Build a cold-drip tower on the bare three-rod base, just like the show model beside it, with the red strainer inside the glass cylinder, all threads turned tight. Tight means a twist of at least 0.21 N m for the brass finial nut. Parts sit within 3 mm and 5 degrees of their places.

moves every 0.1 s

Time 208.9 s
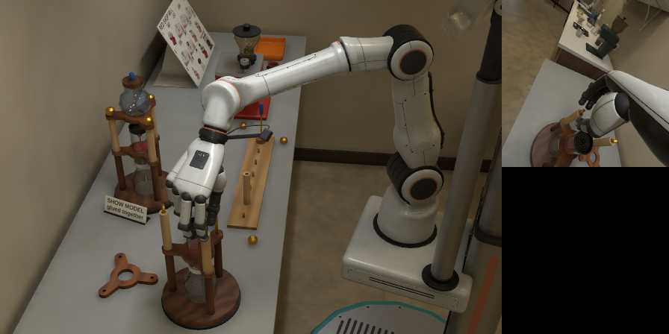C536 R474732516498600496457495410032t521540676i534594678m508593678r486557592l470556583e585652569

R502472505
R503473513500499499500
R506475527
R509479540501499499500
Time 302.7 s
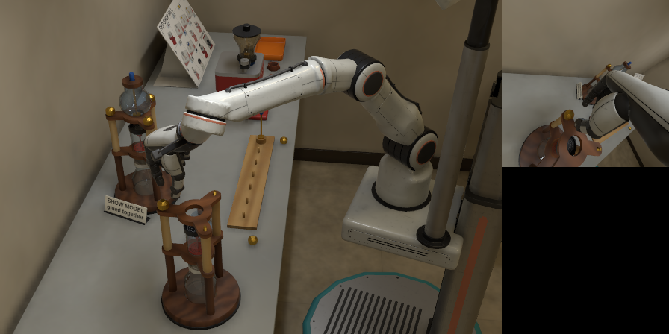C536 R452723542497600503436496576022t521536677i522596678m509562606r486557594l470556585e562670577

R525496544500509500500
R528498547500510500500
R529501549500511499500
R528503548500511499500
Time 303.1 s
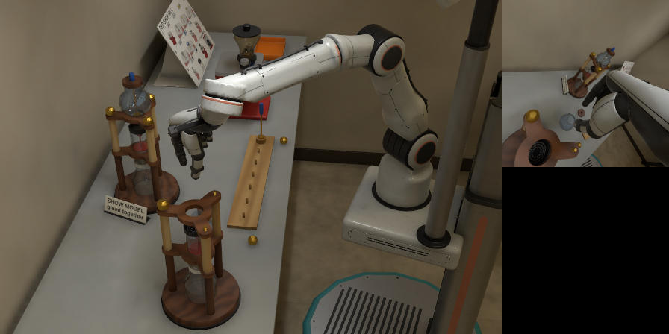C536 R463723563497600502448497585022t521536677i522596678m509562606r486557594l470556585e574660588

R528506548501511499500
R528508548501510498500
R527509548501510498500
R527511548501510499500
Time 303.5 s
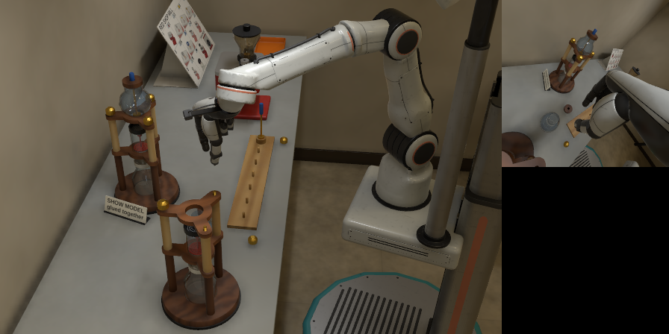C536 R474727583498600502461497592022t521536677i522596678m509562606r486557594l470556585e584654597

R527513547501510499500
R527515547501510499500
R526517546501510499500
R525518546500509499500
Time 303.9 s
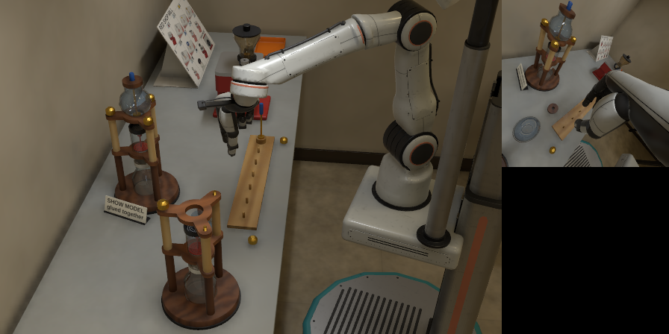C536 R485735603498600501474498597022t521536677i522596678m509562606r486557594l470556585e594651604

R525519546500508499500
R525520546501508499500
R523521545501508500500
R522523546501508500500
